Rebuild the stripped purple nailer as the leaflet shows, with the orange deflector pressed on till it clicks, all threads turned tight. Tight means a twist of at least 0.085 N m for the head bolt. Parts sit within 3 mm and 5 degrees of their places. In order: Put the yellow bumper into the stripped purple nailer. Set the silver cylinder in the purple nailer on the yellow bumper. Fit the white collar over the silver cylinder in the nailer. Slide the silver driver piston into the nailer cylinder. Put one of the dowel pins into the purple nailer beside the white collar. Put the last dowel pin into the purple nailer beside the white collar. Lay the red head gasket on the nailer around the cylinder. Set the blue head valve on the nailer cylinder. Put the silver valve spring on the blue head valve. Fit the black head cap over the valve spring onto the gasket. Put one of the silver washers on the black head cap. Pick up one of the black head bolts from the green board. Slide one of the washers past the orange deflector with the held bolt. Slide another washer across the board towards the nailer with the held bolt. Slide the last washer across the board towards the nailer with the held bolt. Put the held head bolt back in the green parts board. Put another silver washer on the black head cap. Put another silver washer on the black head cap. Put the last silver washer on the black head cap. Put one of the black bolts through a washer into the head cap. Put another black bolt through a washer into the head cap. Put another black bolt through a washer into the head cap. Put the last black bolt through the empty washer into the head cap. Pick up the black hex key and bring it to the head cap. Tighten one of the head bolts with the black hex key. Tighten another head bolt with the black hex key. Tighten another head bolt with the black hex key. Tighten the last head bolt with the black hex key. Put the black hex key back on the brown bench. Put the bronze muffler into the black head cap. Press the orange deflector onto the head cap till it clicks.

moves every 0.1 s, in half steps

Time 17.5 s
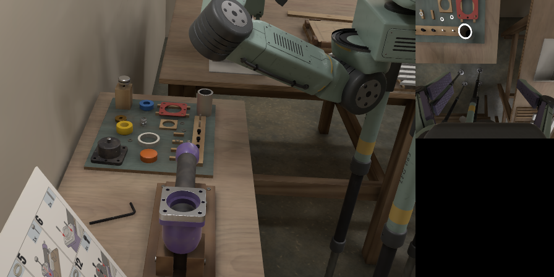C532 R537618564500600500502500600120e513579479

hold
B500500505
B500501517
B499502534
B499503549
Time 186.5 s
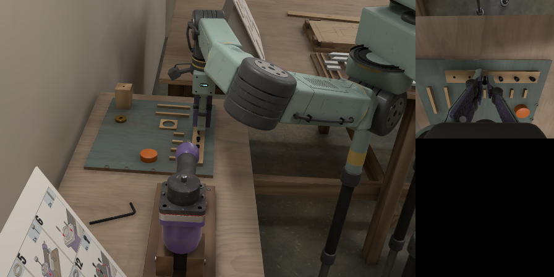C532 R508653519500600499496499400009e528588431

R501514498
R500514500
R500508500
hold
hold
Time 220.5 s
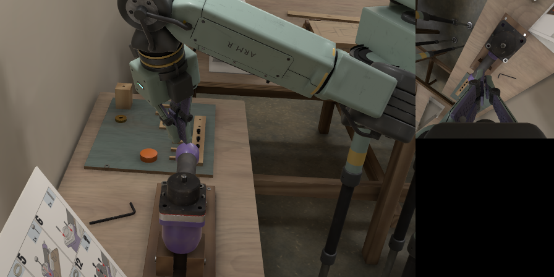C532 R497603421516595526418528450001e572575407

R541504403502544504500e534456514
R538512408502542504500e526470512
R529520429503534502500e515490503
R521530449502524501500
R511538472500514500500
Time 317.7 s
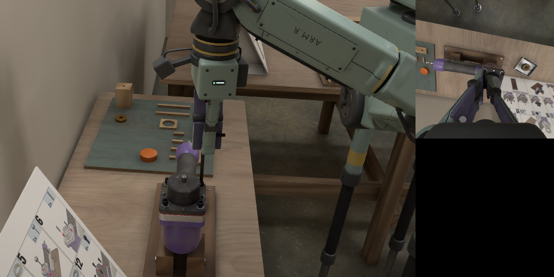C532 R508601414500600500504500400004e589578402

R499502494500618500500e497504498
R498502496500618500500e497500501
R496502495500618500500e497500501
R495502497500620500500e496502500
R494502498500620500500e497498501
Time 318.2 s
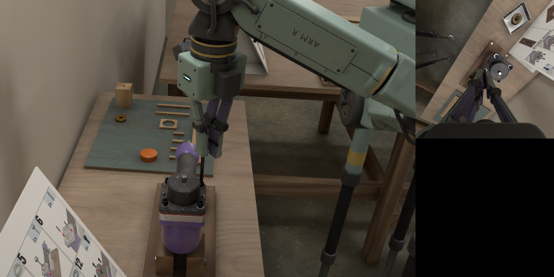C532 R507601413500600500413500451004e588578402

R494502498500616500500e496502500
R494502501500618500500e499498502
R494502501499620502500
R495502504500616500500e496502500
R495502504500618500500e494498501
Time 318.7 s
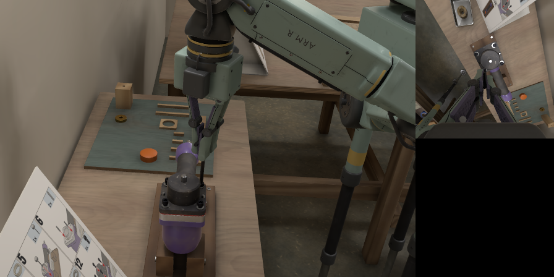C532 R505601413500600500416500554004e587578402

R497502505500618500500e499498502
R497502505500614500500
R497502505500600500500
R498500503500576500500e488520492
R499494502500532500500
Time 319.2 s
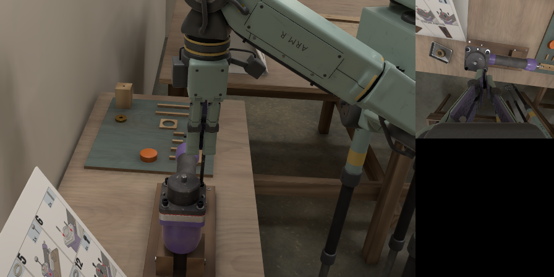C532 R505602414500600500494500600004e584581401

R500490500502492501500
R501488498502464501500
R502494497500444500500
R502498497500418500500
R502500497500396500500
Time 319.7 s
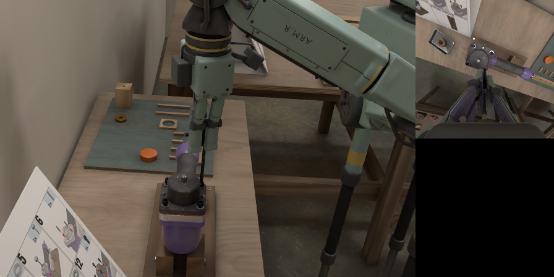C532 R505600414500600500458500591004e586577402

R503498495500382500500
R505498496500380500500
R504500498500382500500e513484509
R506500499500382500500e507500500
R504500500500384500500e504504498
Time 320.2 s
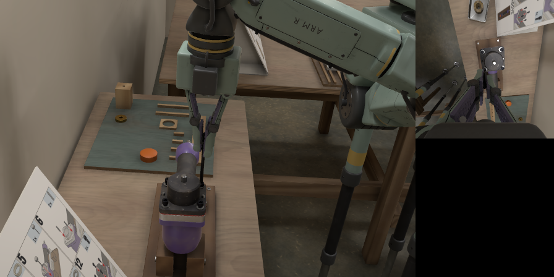C532 R506600413500600500400500504004e590571405

R506500502500382500500e503508495
R505500503500382500500e500508496
R503500502500382500500e503500499
R502500504500382500500e503500499
R504500505500380500500e503500499
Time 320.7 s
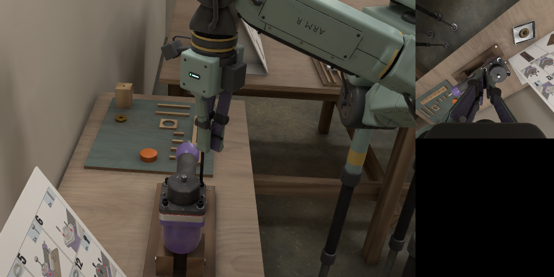C532 R507600414500600500450500413004e591572405

R501500506502382501500e503500499
R501500506502380501500e499506497
R498500506500380500500e499498502
R497500505501382498500e498496503
R497498505500380500500e498494503
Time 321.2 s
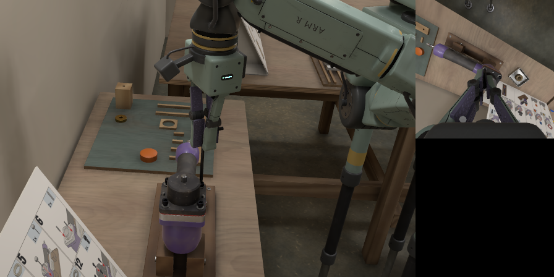C532 R507600415500600500554500416004e591572405

R496500502500380500500e499496502
R496500502500380500500e494502498
R494500501500380500500e494498501
R494500501500382500500e496496502
R494500501500388500500e498494503
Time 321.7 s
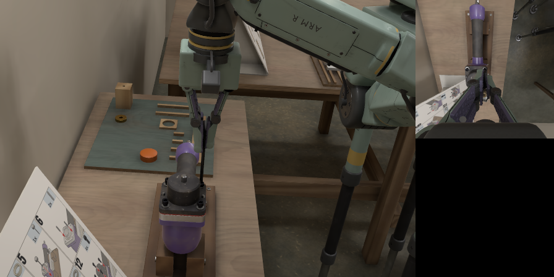C532 R506600416500600500599500510004e590571405

R496500500500412500500e497500501
R497500498500438500500e492512495
R498504499500468500500
R500510500
R500510500
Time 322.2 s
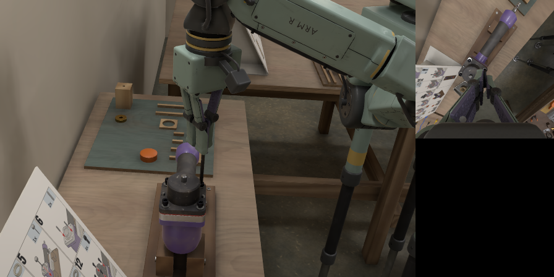C532 R505601416500600500583500556004e589572405

R501508498
hold
hold
R500504500500530500500
R502502501500562500500
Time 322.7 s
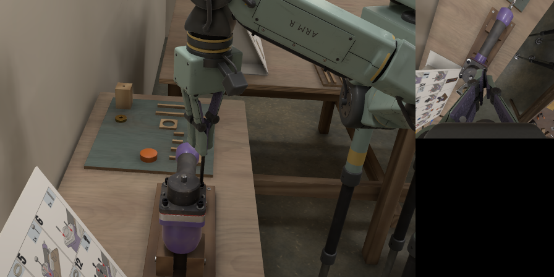C532 R506601416500600500590500543004e589573404

R504502500500590500500
R506502499500608500500e497520491
R506502499500618500500e500508496
R506502499498620499500e502506497
R505502496497620501500e506500499
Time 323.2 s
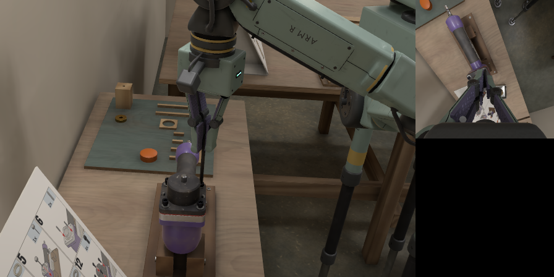C532 R507601416500600500584500446004e588578402

R503502495500620500500e504500500
R502502494500622500500e504500500
R502502494500620500500e504498500
R499502494499618502500e501504498
R499502494499620502500e503500499
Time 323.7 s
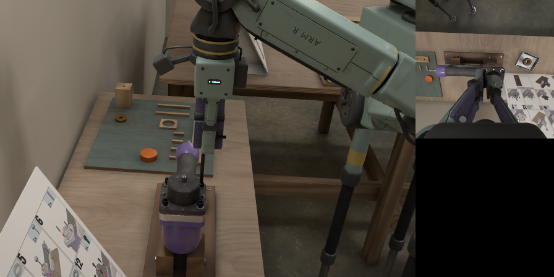C532 R508601414500600500490500401004e589578402

R496502495500622500500e502496501
R496502495500620500500e500500500
R495502497500618500500e502500501
R495502497502620501500e497506498
R494502498502622501500e497500501
